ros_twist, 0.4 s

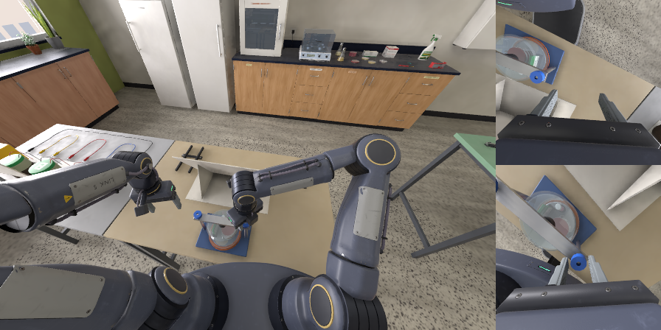R 293 13 161, -1 -1 -100, 63 -78 0, 38. L 324 296 211, 0 0 -100, -17 99 0, 80. Base. Head 1 48. Camera 51 2 743, 67 1 -74, 2 -100 0

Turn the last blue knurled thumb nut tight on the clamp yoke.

right_twist: {linear: {x: 0.000, y: -0.001, z: -0.001}, angular: {x: 0.00, y: 0.00, z: 0.00}}
right_gripper: {position: 0.014}
left_twist: {linear: {x: 0.000, y: 0.000, z: 0.000}, angular: {x: 0.00, y: 0.00, z: 0.00}}
left_gripper: {position: 0.080}
cmd_vel: {linear: {x: 0.000, y: 0.000}, angular: {z: 0.000}}
head: {pan: 0.00, tilt: 0.00}
